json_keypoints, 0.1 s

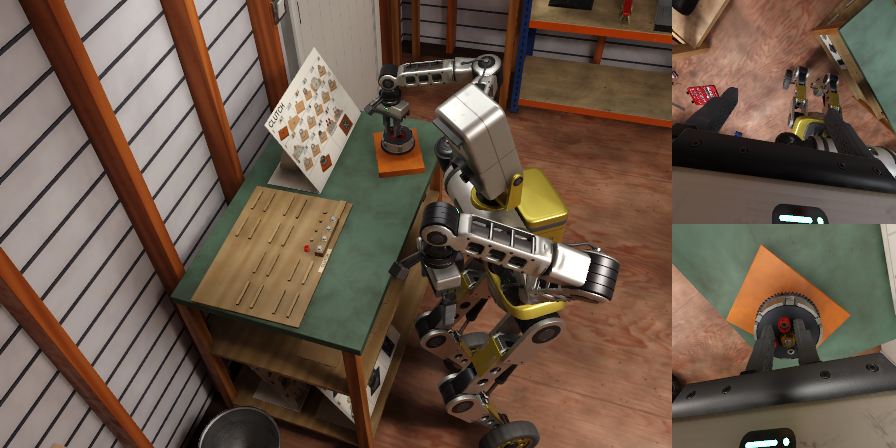R 119 -582 132, -1 1 -100, 60 -80 -1, 25. L 283 287 466, 0 0 -100, 0 -100 0, 110. Base. Camera 550 981 1527, -9 -66 -75, -97 24 -10
{"right": {"points": [119.6, -583.1, 252.2, 105.4, -564.0, 132.4, 132.7, -600.3, 132.0]}, "left": {"points": [283.0, 286.6, 586.2, 283.0, 221.7, 466.2, 283.0, 351.7, 466.3]}, "base": [0.0, 0.0, 0.000]}

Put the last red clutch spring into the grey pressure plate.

{"right": {"points": [143.8, -564.2, 273.5, 129.5, -544.9, 153.7, 156.7, -581.4, 153.3]}, "left": {"points": [283.0, 286.9, 586.1, 283.0, 222.0, 466.1, 283.0, 352.0, 466.2]}}
